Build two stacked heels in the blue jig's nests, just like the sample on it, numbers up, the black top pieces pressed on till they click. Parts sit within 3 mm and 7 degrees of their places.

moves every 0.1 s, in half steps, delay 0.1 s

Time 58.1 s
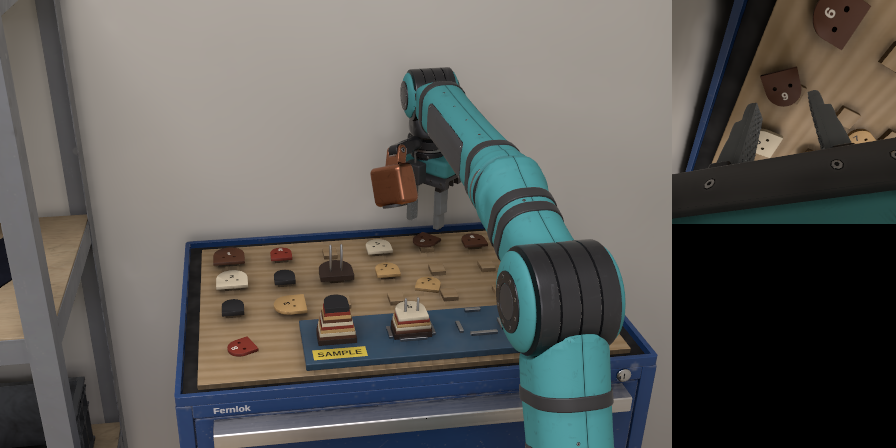C526 R539663577500600500575500434047

hold
hold
hold
R500520497
R502540499
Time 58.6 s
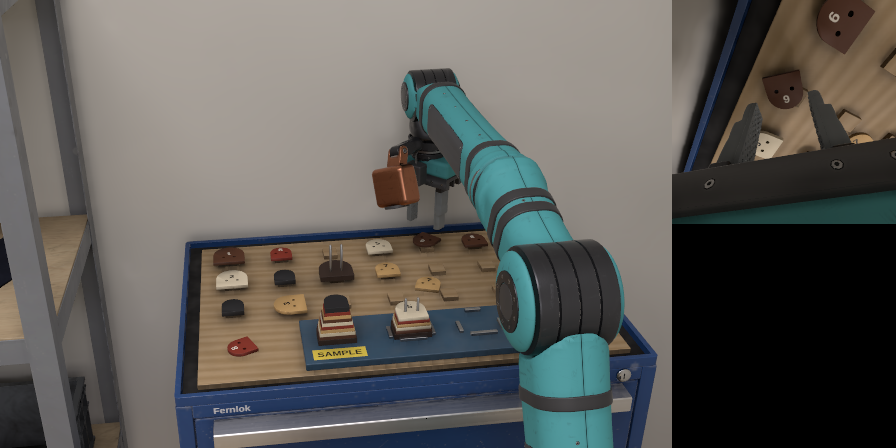C526 R539663577500600500576500435047

R502550499
R503540498
R502522496
R502510496502500499460
R500502497502500499460
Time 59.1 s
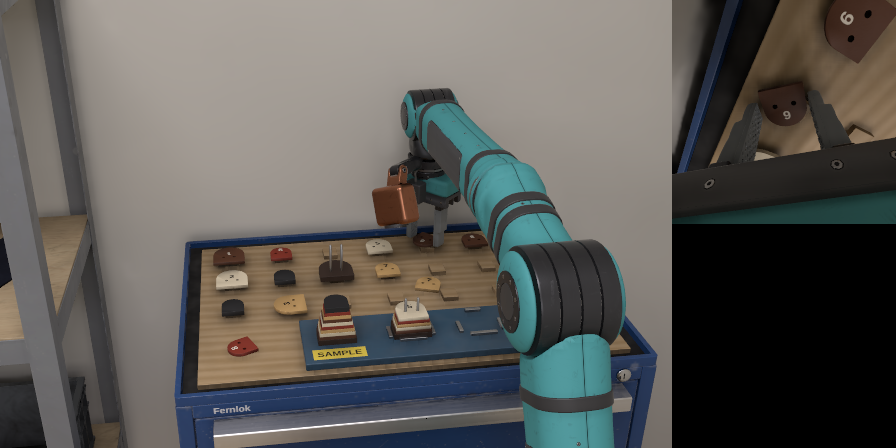C526 R540672578500600500576500435047

R500498497500500500460
R500496497500500500490
R502494499501500502490
R502480496501502502490
R501462492500506500500
R498428474500520500500
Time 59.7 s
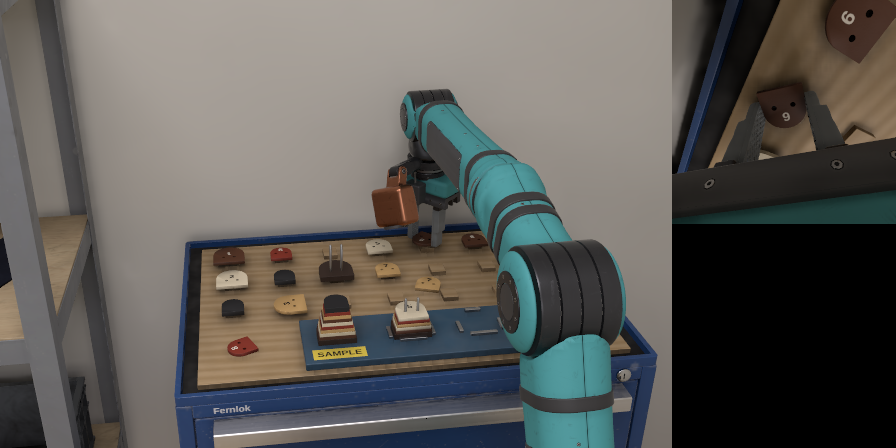C526 R539671578500600500576500435041

R493404450500542500500
R488404417500570500500
R485424389500594500500
R483456373500610500500
R482478366501616502500
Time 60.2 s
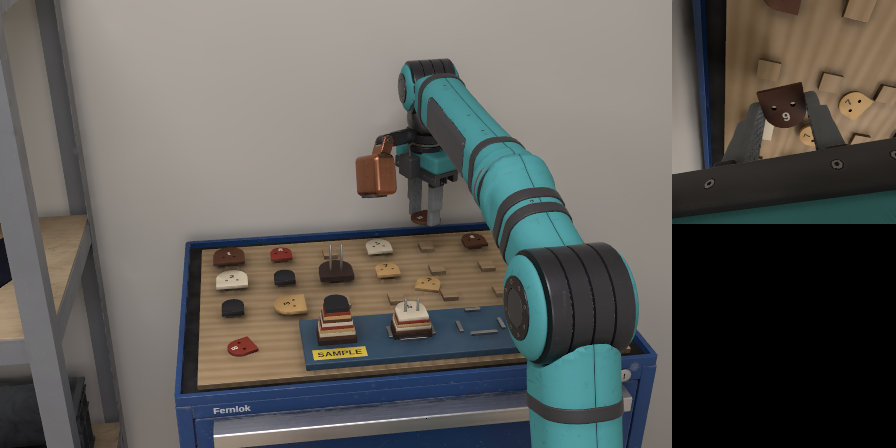C526 R537655566500600500548500412041

R481492364501618502500
R481496364501618502500
R481498364500620503500
R481498364500620503500
R481498364498620501500
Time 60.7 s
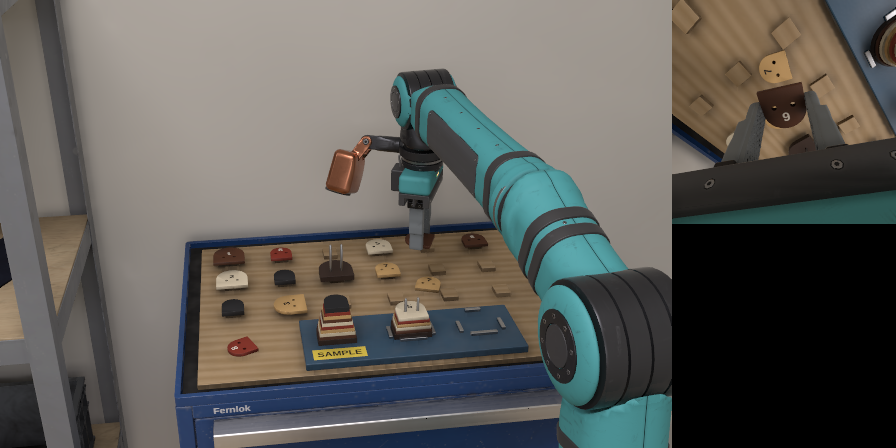C526 R533653538500600501463501407041

R481496364500618500500
R483496373500610500500
R485498386500598500500
R489506418500572500500
R493514448500546500500
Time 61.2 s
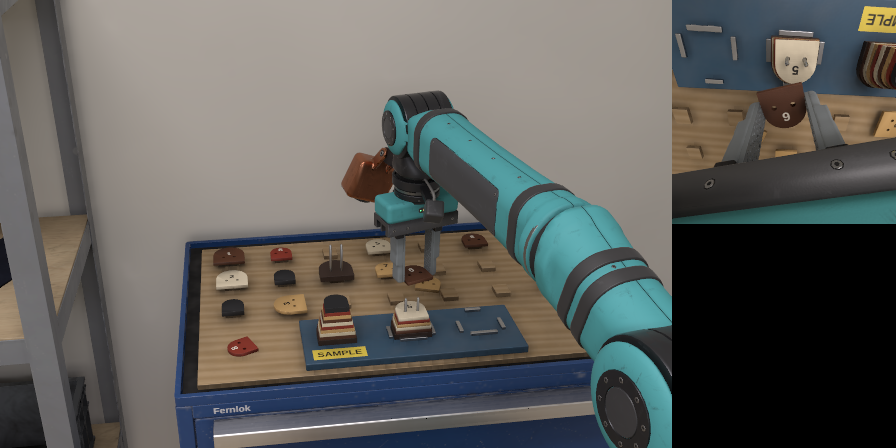C526 R529653510500600500406500466041

R498514474
hold
hold
hold
hold
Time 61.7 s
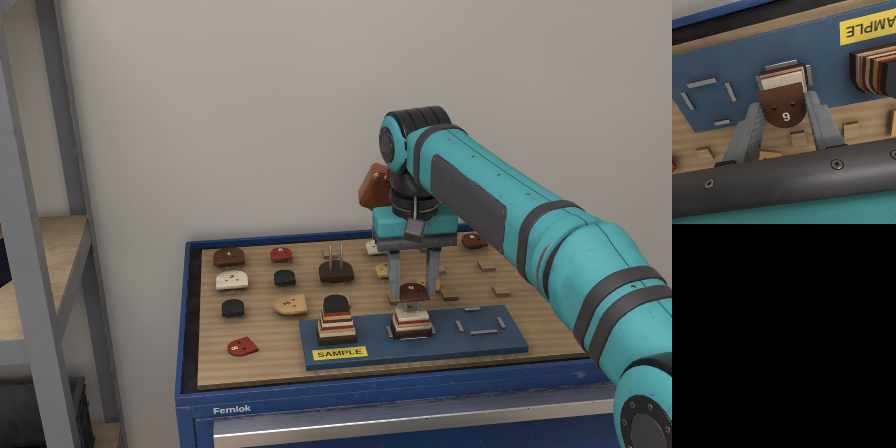C526 R528655504500600500401500485041

R499500498498502501500
R499504498
R500508500
R502512499
R500520497
R500526497
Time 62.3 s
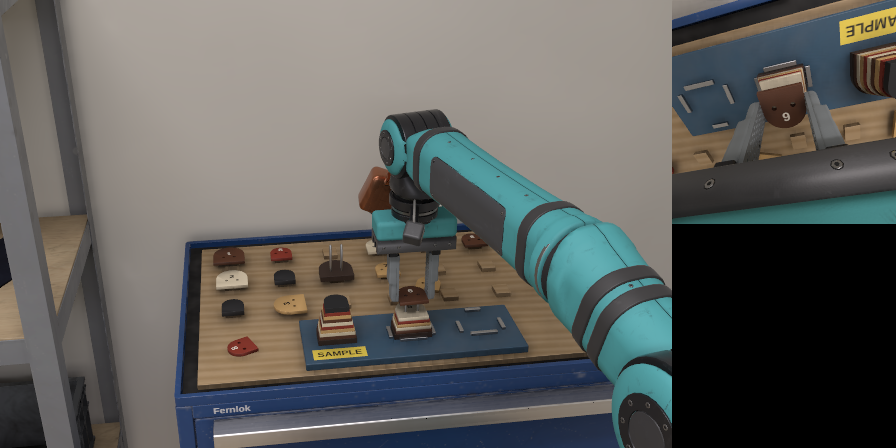C526 R528657504500600499401500486041

R500526497
R500520497
R500510497501500502500
hold
hold
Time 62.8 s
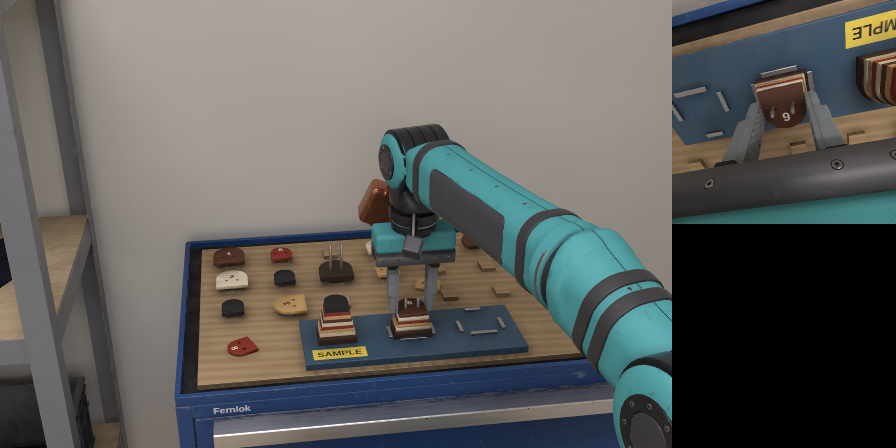C526 R528662504500600500401500486041

hold
hold
R502498499500500500511
hold
hold
hold
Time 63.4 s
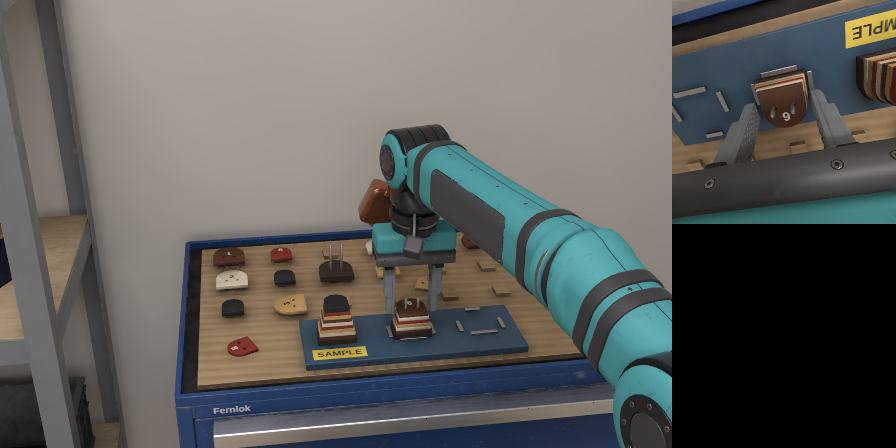C526 R528662504499600500401499486052

R502494496
R500480497
R501464502
R497450522
R494448549
R489462588
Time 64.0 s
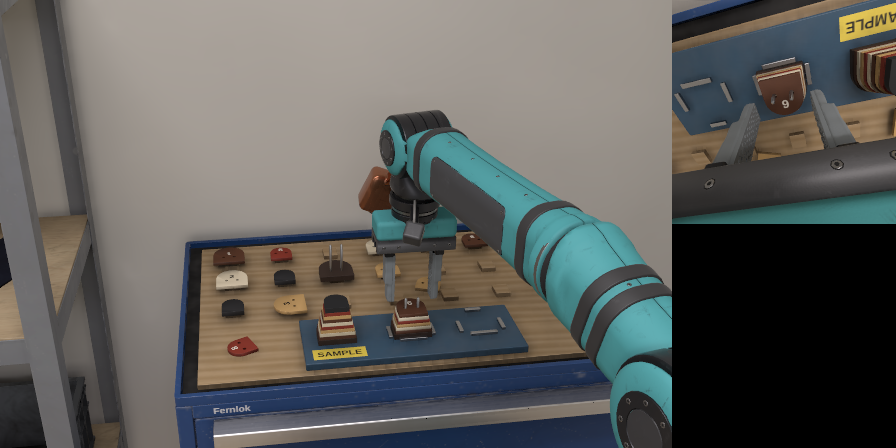C526 R528655508499600500401499486052

R486480618
R481496639
R479508646502500499500
R480530640
R483552628
